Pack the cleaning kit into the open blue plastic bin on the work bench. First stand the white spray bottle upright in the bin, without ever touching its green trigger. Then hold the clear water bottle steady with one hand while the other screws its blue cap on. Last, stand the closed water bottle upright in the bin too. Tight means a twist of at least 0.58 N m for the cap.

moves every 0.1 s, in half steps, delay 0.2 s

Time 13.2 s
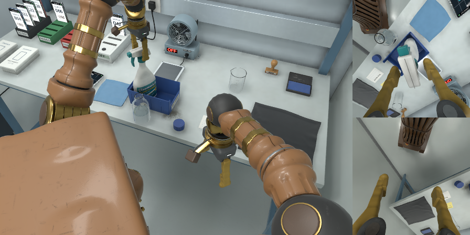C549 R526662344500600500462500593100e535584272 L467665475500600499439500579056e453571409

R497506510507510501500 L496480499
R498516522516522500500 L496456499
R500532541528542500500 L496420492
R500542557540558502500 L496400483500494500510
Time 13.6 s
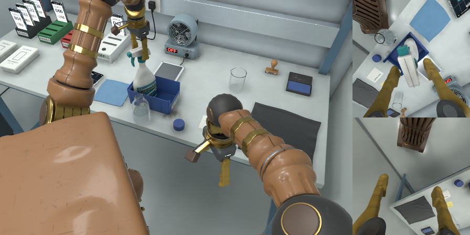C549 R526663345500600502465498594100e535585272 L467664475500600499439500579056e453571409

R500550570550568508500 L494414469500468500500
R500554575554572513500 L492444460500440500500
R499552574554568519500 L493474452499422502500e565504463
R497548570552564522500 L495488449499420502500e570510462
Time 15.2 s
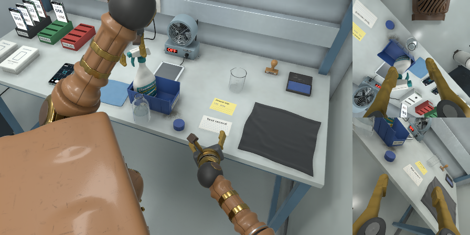C549 R529697394508541591594465508100e546655272 L465651446500600500425500434066e474566377

R504540537538516542500 L496544483500406500500e562562507
R502526520524510525500 L498550490500406500500e558564514
R499514507513504513500 L498554496500406500500e556568517
L499558502500406500500e553572523
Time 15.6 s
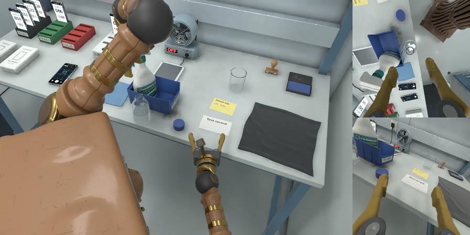C549 R530704403510517598600496491100e525686273 L464658442500600500474500404066e483573375

L499562504500406500500e549574525
L498562506501408498500e545572524
L498560506501412498500e539572525
R497498497 L498550506501426498500
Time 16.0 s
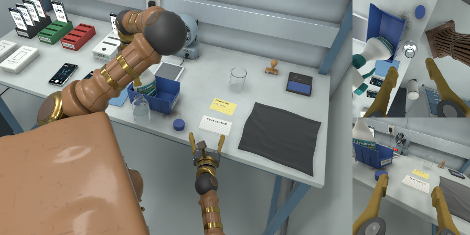C549 R530705404510514599599500490100e520691273 L465668442500600499531500405066e490582378

L497538503500444500500
L499522502500466500500
hold
L497500500503494500500
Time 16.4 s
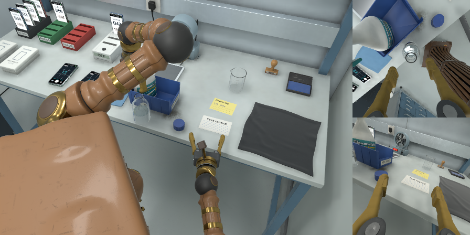C549 R530705404510514598599500490100e520691273 L465677443500600499568500427066e495591382

hold
hold
hold
hold
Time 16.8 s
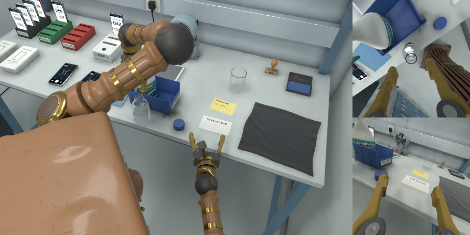C549 R530705404510514598599500490100e520691273 L465678443500600500572500430066e495592382

hold
R493498496
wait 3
L496502499500500500496
L496512499
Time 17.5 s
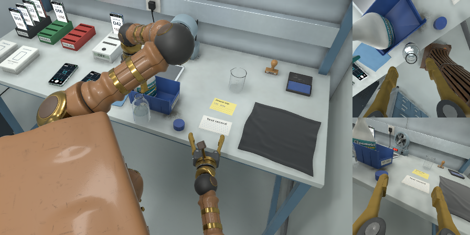C549 R530705404510514598599500490100e520691273 L465678443500600500571500430066e495592382

L496526499
L496548499498500499500
L497566500e518552522
L496566502e519556521
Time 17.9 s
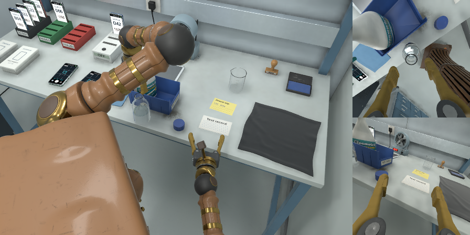C549 R530705404510514598599500490100e520691273 L465681443500600500571500430062e495593383

L497556500500500500490
L496542499
L496532499
L496520499
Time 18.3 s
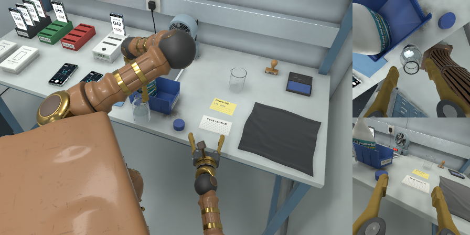C549 R530705404510514598599500490100e520691273 L465692444500600499571500430058e497599387

hold
hold
L496498499500500500460
L496498499500500500460
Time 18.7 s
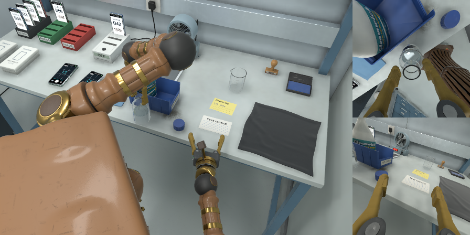C549 R530705404510514598599500490100e520691273 L465696444500600500572500430052e497601389

L496498499500500500460
hold
hold
L496498499500500500460
L496498499500500500490
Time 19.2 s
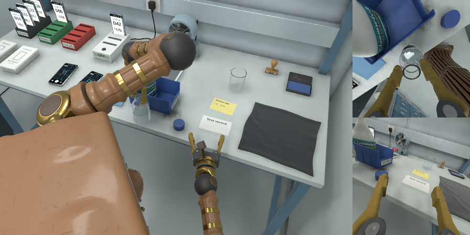C549 R530705404510514598599500490100e520691273 L465695444500600499572500430037e497601389

L496498499501500498490
L496498499501500498490
hold
hold
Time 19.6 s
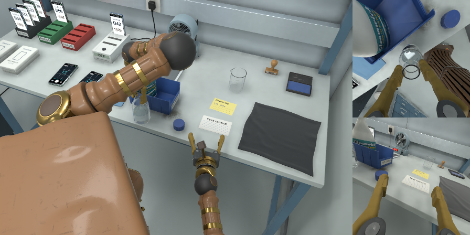C549 R530705404510514598599500490100e520691273 L465695444500600500572500430036e497601389

hold
hold
Le500500500
Le477462512
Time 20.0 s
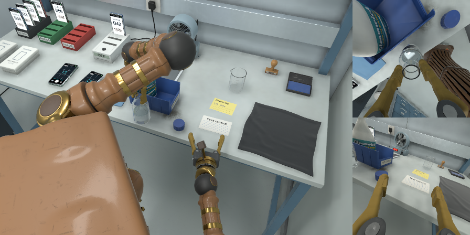C549 R530705404510514598599500490100e520691273 L465695444500600500572500430036e497601389

L496498499500500500500e456436526
Le439428536
Le434434539
Le433444541
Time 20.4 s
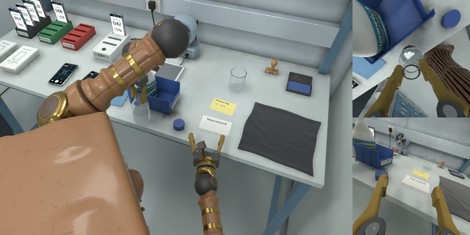C549 R530705404510514598599500490100e520691273 L465696443499600500572500430036e493594391

Le434456539
Le438468537
Le445478535
L500496500500502497500e455486530
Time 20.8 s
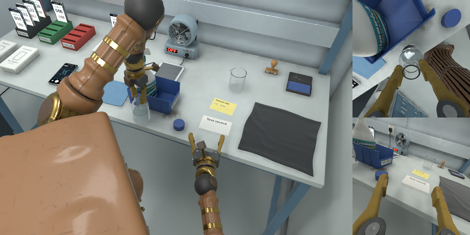C549 R530705404510514599599500490100e520691273 L465696443499600500572501430036e478580399

L503480500500504497500e475488508
L509462495500510497500e502488481
L526444485501516498500e529484452
L544436472500522500500e548486433
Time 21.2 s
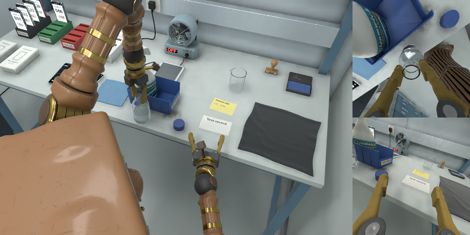C549 R529705404510514598599500490100e520691273 L466694444500600499570500429036e465574405

L564450460500524500500
L576474449500524500500
L583490444500524500500
L586496444500524500500
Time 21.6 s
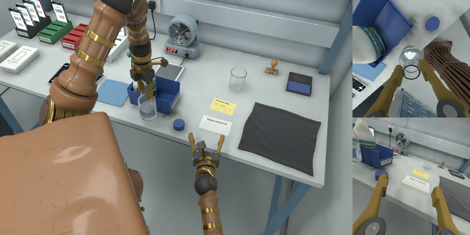C549 R530705404510514598599500490100e520691273 L475685438500600500560500420036e466568395

L589496446500524500500
L592498451498524499500
L596498460500524497500
L598496469500524497500
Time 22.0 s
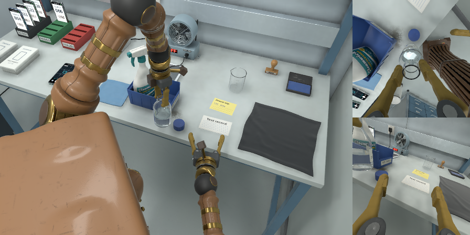C549 R530705404510514598599500490100e520691273 L490685429499600500548500412036e474568384

L600496479501524498500
L602496486500524500500
L603498494501524498500
L596498496501524498500
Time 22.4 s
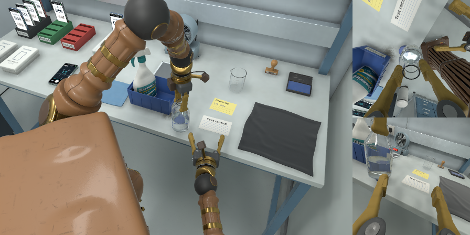C549 R530705404510514598599500490100e520691273 L508685423500600500534500406036e481572377

Re513484513 L565498499
Re520478514 L530496499
Re526472516 L506496499500502497500
Re529468516
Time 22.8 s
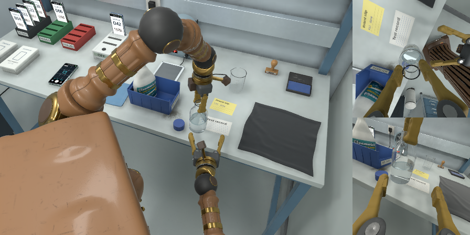C549 R530705404510514598599500490100e520691273 L524685423499600500523500403036e488578374

Re527468517
R497496497e527466517
Re526466519
R494494501500500500496e523464522 L500498497
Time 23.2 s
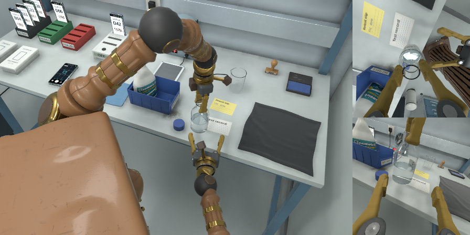C549 R529705404510514598599500490100e524687274 L525685423500600499522499402036e488579374

R498496512e509478530 L519516492500508500500
R500498528e487494541 L541534488500514500500
R504502552501500498500e458510561 L541542488500514500500
R505502572e431518580 L525536492500510500500
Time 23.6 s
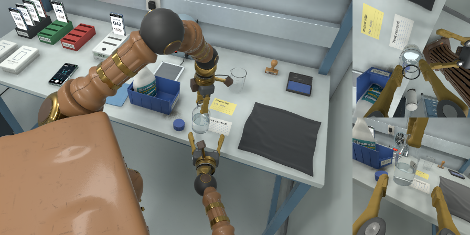C549 R530705405510514598599500489100e529681276 L527687422500600499520499402036e489579375

R505500579501502498500e409522591 L507520495
R494490498500500500492e488506508 L493496496500500500500
R491490464500500500500e517498480
hold
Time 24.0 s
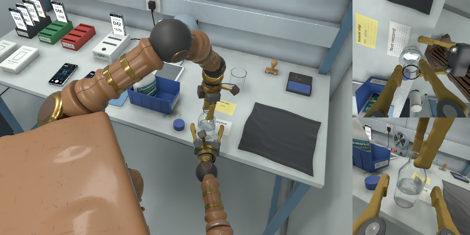C549 R531706418510513599599499490093e521682287 L532694421499600499514500401036e493586376

L498492496
R494492501
R496492499501500498508
R505490497 L504494493
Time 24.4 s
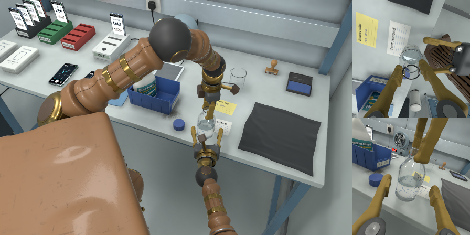C549 R531706412510513599599499490088e525681283 L531692421499600500515500401036e493585375

R515492497500502500500 L514494486
R530490504 L529494480
R545490508500504500500 L544494472500500497500
R552490512500504500500 L548494467
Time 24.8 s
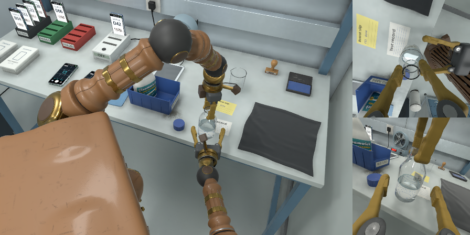C549 R533706412511513599599499489096e524682283 L533692420499600499515500401036e493585375

R550492515500504500492 L547494469
R538494516500504500500 L536494475501500498500
R526494516 L525494482
R514494509 L512494489
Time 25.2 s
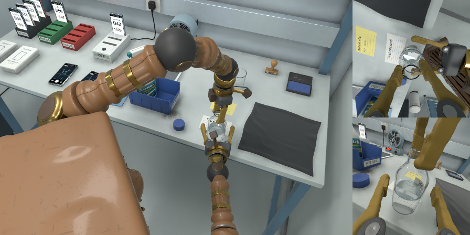C549 R542706416512513598599500488092e522682286 L542692415500600499515499401036e496588371

hold
L498494496
R496488492500502497460
R495488493500502497460
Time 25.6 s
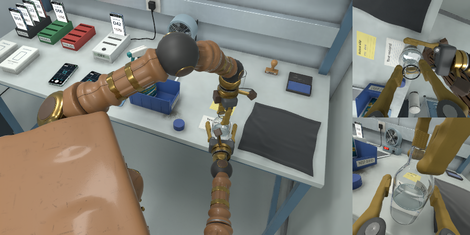C549 R545707418513513598599500487088e517683291 L544692413500600500515500401036e497589369

R495488493498502499460
R497488495500500500460
R498488493500500500490 L497496497500500497526
R496488492500500500490 L497498497
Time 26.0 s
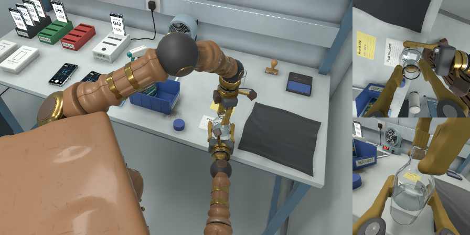C549 R545707418514513598599500486070e517683291 L544692413500600500515500401036e497589369

R495486493501500498490
L494500498500500500500
hold
R496486492498502499500
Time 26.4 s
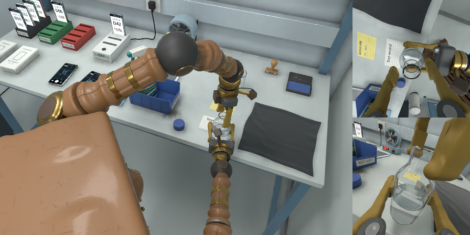C549 R545707418513513598599500487069e517683291 L545691413501600500515500401062e496589369

R496486492
hold
hold
hold
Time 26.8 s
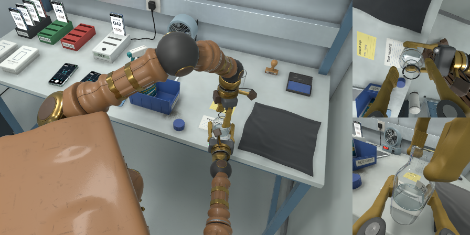C549 R545707418514513598599500486069e517683291 L545692413500600500515500401062e497589369

hold
hold
R498486493
hold
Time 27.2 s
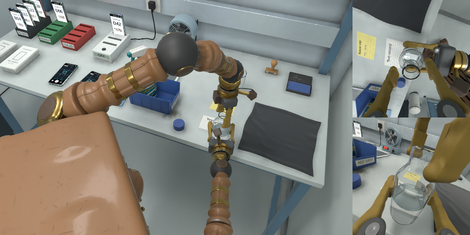C549 R545707418514513598599500486069e517683291 L545692413500600500515500401062e497589369

R498484493
hold
R496486492
hold
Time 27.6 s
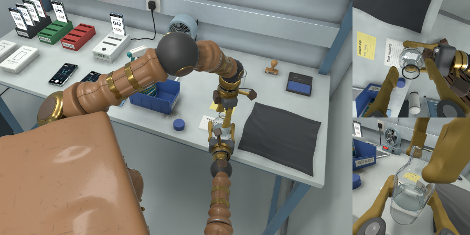C549 R546707418514513598599500486069e517683291 L545692413500600500515500401062e497589369

L497498497500500500505
L496488499
L493472499
L479458506
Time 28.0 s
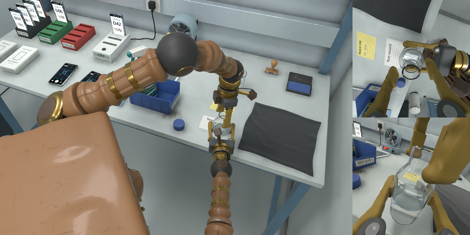C549 R546707418514513598599500486069e517683291 L545692413500600500515500401067e497589369

L457450514
L434466526498498499500
L414494535498496499500
L404528540500492500500
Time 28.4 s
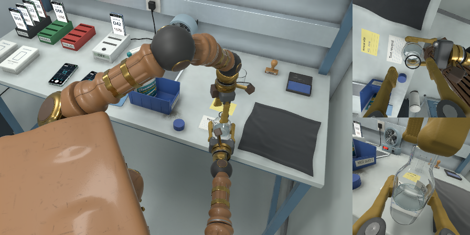C549 R546707418514513598599500486069e517683291 L541685415500600500515500401067e494585368

L404552540500486500500
L409566539500482500500
L411572536500480500500
L411572536502480501500
